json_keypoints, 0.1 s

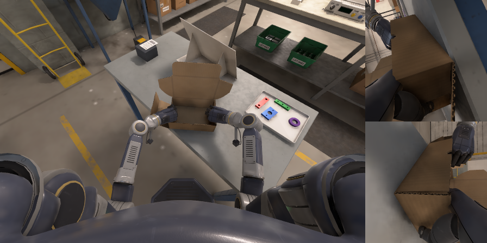R 494 -165 826, 67 -3 -74, 11 99 5, 7, tips 13 35 123, 20 57 125, 4 58 125, -13 58 121, -28 59 109. L 518 61 853, 91 -5 -41, 6 100 0, 0, tips 16 -40 124, 17 -52 125, 7 -45 63, -10 -43 56, -22 -42 51. Base. Head 0 60. Camera 94 2 1454, 50 0 -87, 0 -100 0
{"right": {"points": [413.9, -160.5, 915.4, 492.4, -178.0, 825.3, 495.4, -151.1, 826.8], "thumb": [13.2, 35.2, 123.3], "index": [20.4, 56.8, 124.6], "middle": [3.9, 57.8, 124.5], "ring": [-12.9, 58.5, 121.3], "little": [-27.9, 59.4, 108.9]}, "left": {"points": [408.7, 67.0, 901.5, 518.8, 70.9, 852.7, 517.7, 51.0, 852.7], "thumb": [15.6, -40.1, 124.0], "index": [16.5, -52.2, 125.4], "middle": [6.6, -44.6, 62.8], "ring": [-10.0, -43.0, 55.7], "little": [-21.8, -41.7, 51.2]}, "base": [0.0, 0.0, 0.000], "head": [0.001, 1.052]}

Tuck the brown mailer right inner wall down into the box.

{"right": {"points": [413.7, -164.7, 894.8, 496.3, -176.8, 808.1, 498.1, -156.9, 809.3], "thumb": [15.7, 39.9, 121.6], "index": [20.3, 56.2, 124.5], "middle": [3.9, 56.9, 124.5], "ring": [-12.8, 57.8, 121.1], "little": [-27.4, 58.4, 108.3]}, "left": {"points": [408.2, 67.3, 895.1, 519.4, 70.4, 849.0, 518.2, 50.4, 848.9], "thumb": [17.8, -62.0, 114.1], "index": [20.6, -31.7, 115.3], "middle": [6.6, -44.6, 62.7], "ring": [-10.1, -43.2, 55.3], "little": [-21.1, -40.8, 52.0]}}
